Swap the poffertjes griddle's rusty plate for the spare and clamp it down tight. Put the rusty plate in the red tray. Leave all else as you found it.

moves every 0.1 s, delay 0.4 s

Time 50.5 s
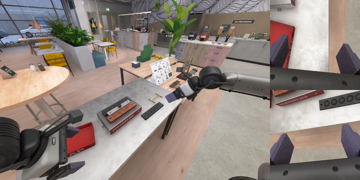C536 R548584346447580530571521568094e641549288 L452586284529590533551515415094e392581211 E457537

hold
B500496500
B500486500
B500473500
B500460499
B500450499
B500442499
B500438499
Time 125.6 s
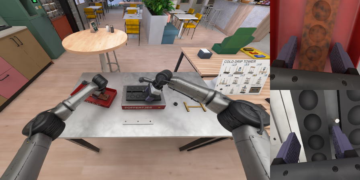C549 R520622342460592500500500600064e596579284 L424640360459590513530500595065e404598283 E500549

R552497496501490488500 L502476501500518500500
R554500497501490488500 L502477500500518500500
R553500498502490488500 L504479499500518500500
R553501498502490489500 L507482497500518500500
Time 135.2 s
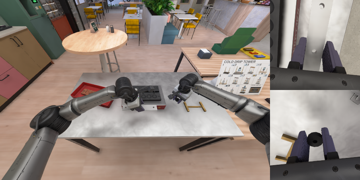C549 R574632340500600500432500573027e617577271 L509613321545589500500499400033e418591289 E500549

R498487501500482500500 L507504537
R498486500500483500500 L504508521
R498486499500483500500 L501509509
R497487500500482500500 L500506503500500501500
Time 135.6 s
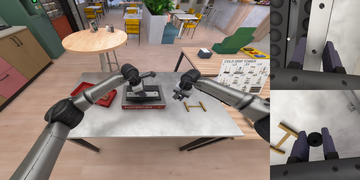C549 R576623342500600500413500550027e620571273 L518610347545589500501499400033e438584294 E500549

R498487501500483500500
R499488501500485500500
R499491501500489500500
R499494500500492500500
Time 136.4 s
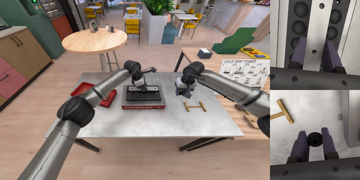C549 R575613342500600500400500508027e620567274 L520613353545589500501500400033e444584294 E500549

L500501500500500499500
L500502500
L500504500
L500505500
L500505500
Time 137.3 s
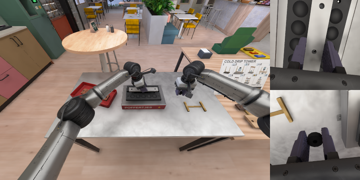C549 R575613342500600500400500506027e620567274 L520615353545589500501500400033e444585294 E500549

L500505501
L500505501
L500505500
L500505500
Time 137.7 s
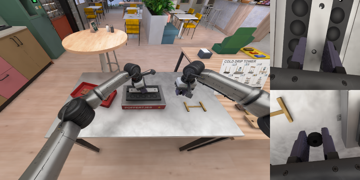C549 R575613342500600500400500506027e620567274 L520617353545589500501500400033e444586293 E500549

L500503500
L500501500
hold
hold
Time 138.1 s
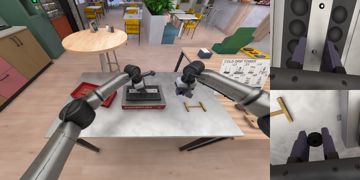C549 R575613342500600500400500506027e620567274 L520620353545589500501500400033e444588293 E500549

L500501500500500500521
hold
hold
hold
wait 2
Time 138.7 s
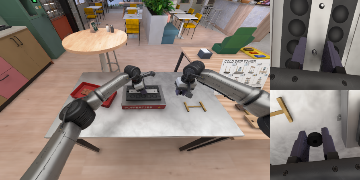C549 R575613342500600500400500506027e620567274 L520620353545589500501500400033e444588293 E500549

hold
hold
hold
hold
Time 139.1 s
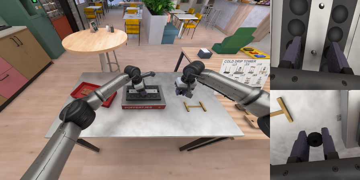C549 R575613342500600500400500506027e620567274 L520621353545589500501500400054e444588293 E500549

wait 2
R497500501500499500500 L500497500
R491500502 L500491500
R480500504500498500500 L498480500
R468500506500496500500 L496468499
R458500508500495500500 L486465495
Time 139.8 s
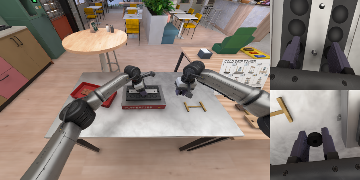C549 R574613342500600500400500506027e620567274 L520620353545589500501500400054e444588293 E500549

R451500510500494500500 L470470489
R446500510500493500500e461496521 L457479483
R445500509500493500500 L452486481
R446500510500494500500 L451490480
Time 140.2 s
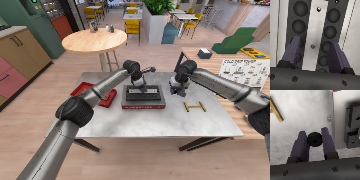C549 R562613345500600500400500501027e611567280 L517608352545589501501500400054e440582294 E500549

R448500511500494501500 L451491480
R450500510500494501500 L450491480
R454500508501494500500 L450491480
R465502506501496500500 L450491480
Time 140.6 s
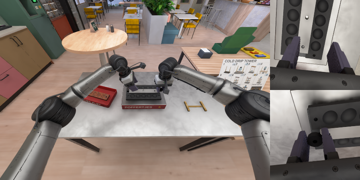C549 R539612349500600500400500491027e594565289 L498600345545589501501500400054e419581291 E500549

R480506504500498500500 L451492481
R492507502500499500500 L454492482e462496476
L458492483e466496476
L466494486e473495480
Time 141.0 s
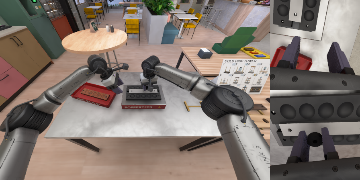C549 R519612353500600500401500483027e576566293 L476596336545589501501500400054e399582283 E500549

L477497491e484500487
R500499500 L488497495e492500493
hold
hold
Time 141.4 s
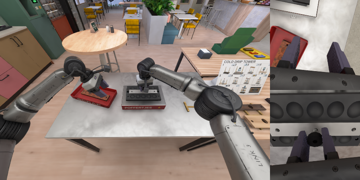C549 R514617352500600500402500482027e570570292 L455596328545589501501500400054e381583272 E500549

hold
hold
R500500500
R500501500
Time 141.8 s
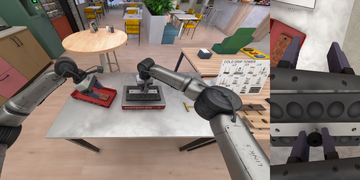C549 R514617352500600500402500482027e570570292 L451595326545589500501500400054e379583270 E500549

R500503500
R500505500
R500505500
R500505500
R500506500
R500509500
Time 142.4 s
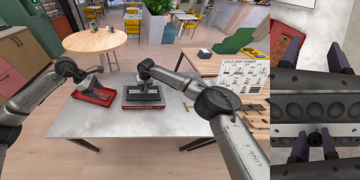C549 R514618352500600500402500482027e570570292 L452595327545589500501500400054e379583270 E500549

R500498500
hold
hold
hold
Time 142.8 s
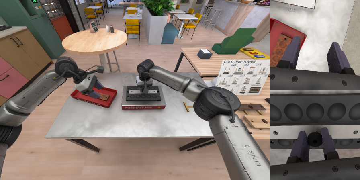C549 R514621352500600500402500482027e570571292 L452595326545589500501500400054e379583270 E500549

hold
hold
R499497500
R499493500
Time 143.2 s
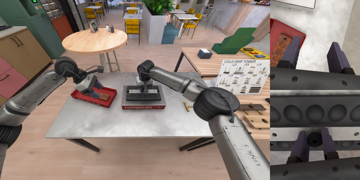C549 R514619352500600500402500482027e570570292 L452595327545589500501500400054e379583270 E500549

hold
hold
hold
hold
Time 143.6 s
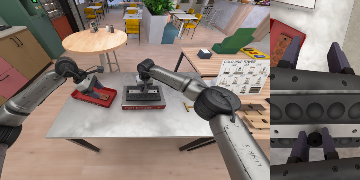C549 R514617352500600500402500482027e570570292 L452595327545589500501500400054e379583270 E500549

hold
hold
R500501500
R500503500
R500505500
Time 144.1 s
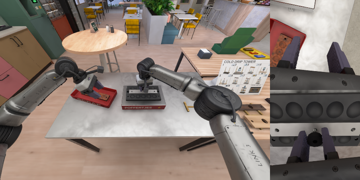C549 R514617352500600500402500482027e570569292 L452595327545589500501500400054e379583270 E500549

R500505500
R501505500
R501506500
R501508500
R500500500
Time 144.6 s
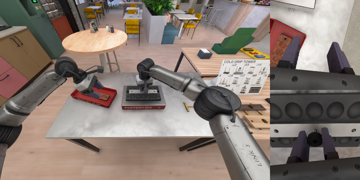C549 R514618352500600500402500482027e570570292 L452595327545589500501500400054e379583270 E500549

hold
hold
hold
hold
hold
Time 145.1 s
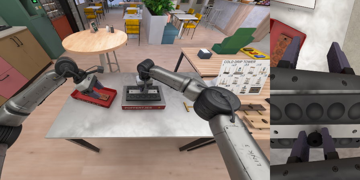C549 R513619352500600500402500482027e570570292 L451595326545589500501500400054e379583270 E500549

R500497500
R500494500
hold
hold
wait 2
